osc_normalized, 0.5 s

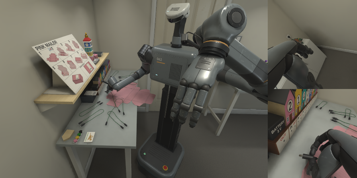R 151 -596 45, 25 -32 -91, -86 -51 -5, 0, tips 17 33 107, 25 55 109, 6 45 64, -14 43 57. L 557 240 523, 0 0 -100, -100 0 0, 96, tips 17 13 122, 29 -106 123, 6 -107 125, -18 -107 121. Base. Camera 872 301 743, -68 -53 -51, -61 79 0

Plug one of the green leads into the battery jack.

[-0.136, -0.242, -0.094, 0.010, 0.004, -0.113, 1.00, 0.001, 0.000, 0.000, 0.000, 0.000, 0.000, 0.000, 0.000, 0.000, 0.000, 0.000, 0.000, 0.000, 0.000, 0.000, 0.000, 0.000, 0.000, -1.00, 0.000, 0.000, 0.000, 0.000, 0.000, 0.000, 0.000, 0.000, 0.000, 0.000, 0.000, 0.000, 0.000, 0.000, 0.000]
